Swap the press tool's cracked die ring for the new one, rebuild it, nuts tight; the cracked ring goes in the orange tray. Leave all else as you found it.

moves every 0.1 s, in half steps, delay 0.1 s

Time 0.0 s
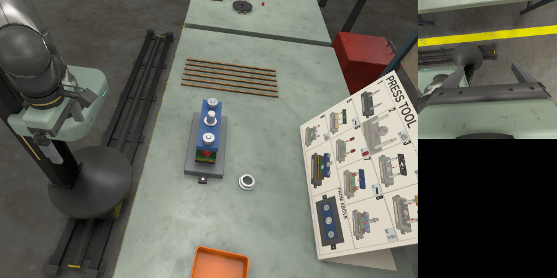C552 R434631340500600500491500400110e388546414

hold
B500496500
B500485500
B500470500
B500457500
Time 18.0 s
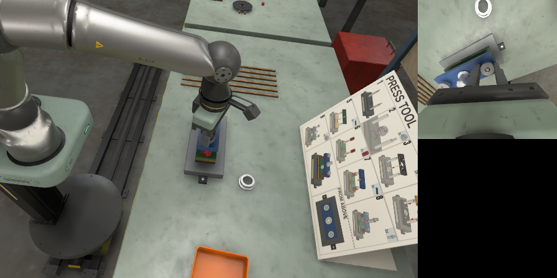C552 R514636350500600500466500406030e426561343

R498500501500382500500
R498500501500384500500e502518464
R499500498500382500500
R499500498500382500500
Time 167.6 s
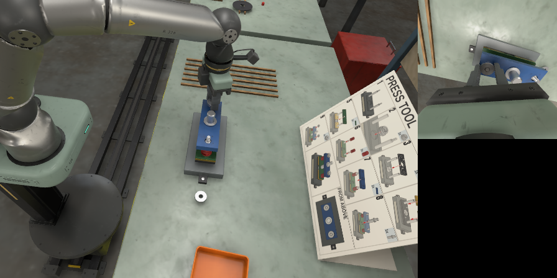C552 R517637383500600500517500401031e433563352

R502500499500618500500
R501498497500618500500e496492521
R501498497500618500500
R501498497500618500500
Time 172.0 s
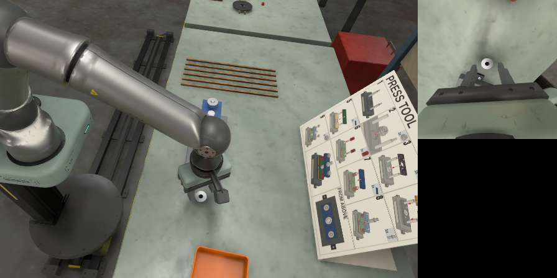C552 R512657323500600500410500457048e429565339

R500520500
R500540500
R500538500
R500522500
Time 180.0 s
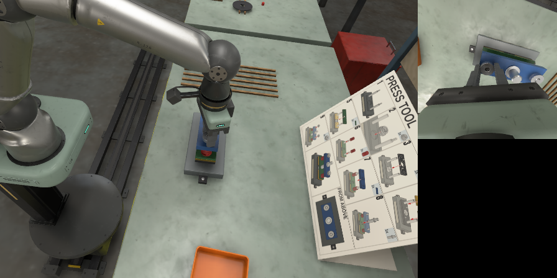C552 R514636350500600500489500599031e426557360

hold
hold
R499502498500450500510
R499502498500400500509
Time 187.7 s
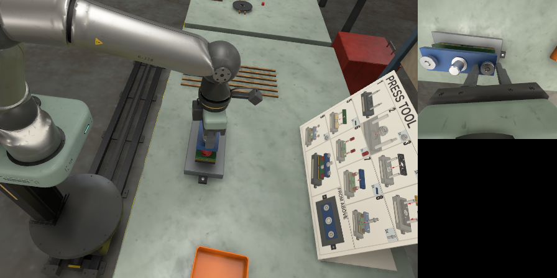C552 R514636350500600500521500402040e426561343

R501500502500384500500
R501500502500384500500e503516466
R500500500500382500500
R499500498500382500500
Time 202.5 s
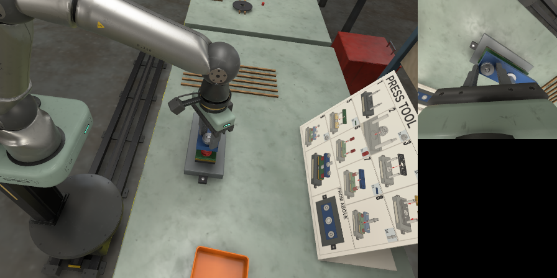C552 R514637350500600500439500579040e426557358

R500502500500384500500
R500500500500382500500e499504475
R500498500500398500460
R500500500500482500500
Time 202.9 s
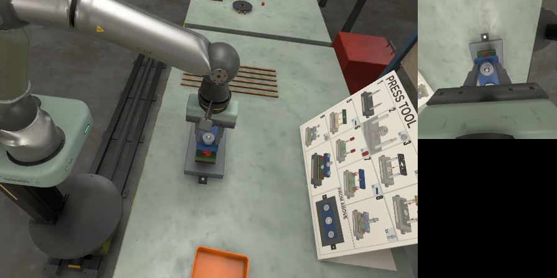C552 R514637350500600500400500501040e426558354

R498500501500570500500
R500500500500610500500
R499500498500622500500
R499500498500622500500
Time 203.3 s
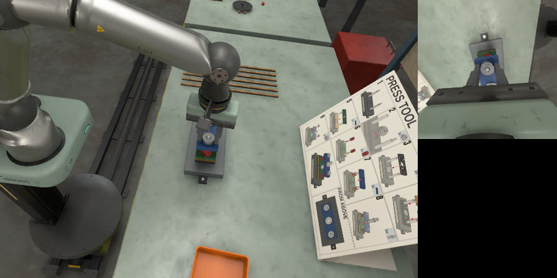C552 R514637350500600500408500539032e426558357

R500500500500622500500
R500500500500620500500e502500511
R500500500500610500500
R499500498500570500500
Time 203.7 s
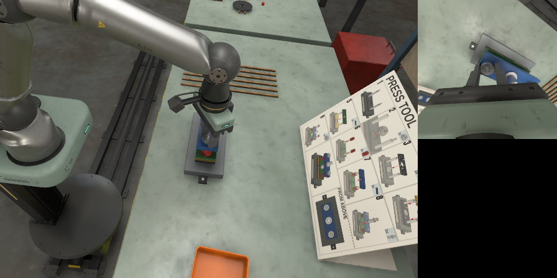C552 R514637350500600500473500596032e427558360

R500500500500526500500
R500500500500506500500
hold
R500500500500502500517
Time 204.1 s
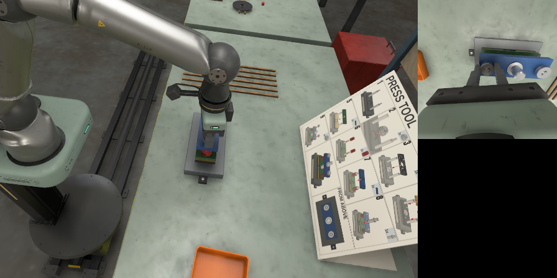C552 R514637350500600500493500600031e427557360

hold
R500500500500500500500
hold
R500496500
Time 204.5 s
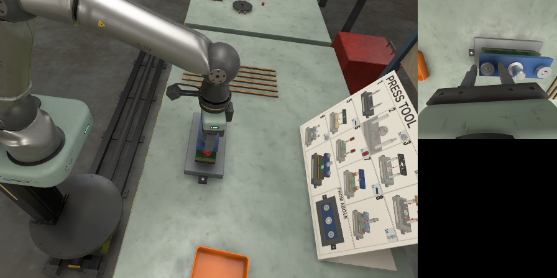C552 R514637350500600500494500600048e427557360

R500480500
R500460500
R497442499
R491428501500500500540
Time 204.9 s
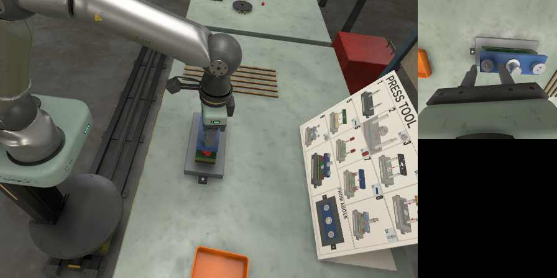C552 R514631350500600500494500600048e426557361

R475426505500500500540
R458432508500500500540
R442446508500500500529
R440462507
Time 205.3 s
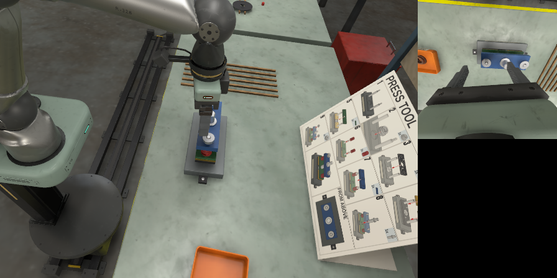C552 R507616351501600500494500600104e419554363

R462482506
hold
hold
R500500500
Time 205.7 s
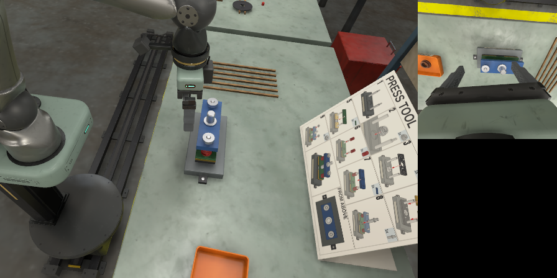C552 R501612352500600500494500600110e411551365

hold
hold
hold
hold
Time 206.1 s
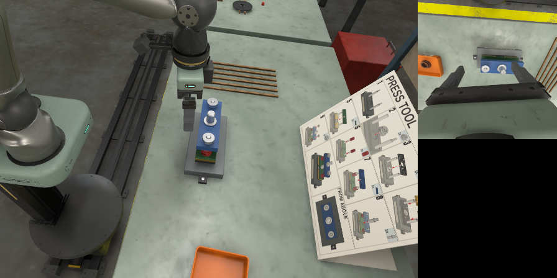C552 R501612352500600500494500600110e411551365

hold
hold
hold
hold
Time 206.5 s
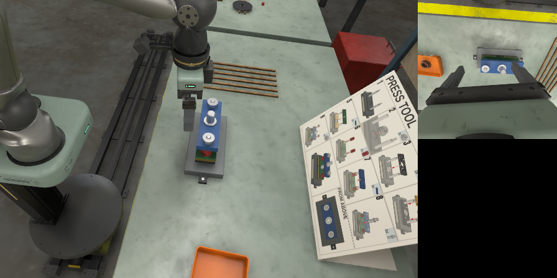C552 R501612352500600500494500600110e411551365

done
